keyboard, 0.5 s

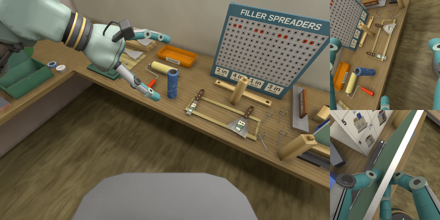R 761 432 260, 53 80 -28, -48 1 -88, 4, tips 0 -14 146, 4 6 143, -7 6 141. L -40 249 321, 71 67 22, 20 10 -97, 142, tips 0 82 147, 71 -41 147, -71 -41 147. Base. Head 0 51. Camera 689, 0 79 62, 100 0 0

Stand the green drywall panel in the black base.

R> f11 x1
